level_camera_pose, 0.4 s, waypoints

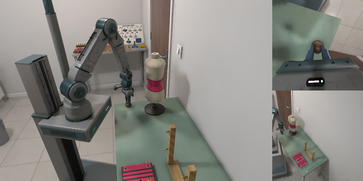R -93 732 1104, 0 100 1, -46 -1 89, 24. Base. Camera 1569, -2 50 87, 100 5 0
R477683526500600501454499589024 B500500500

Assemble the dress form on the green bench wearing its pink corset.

R477669526500600501454499589000
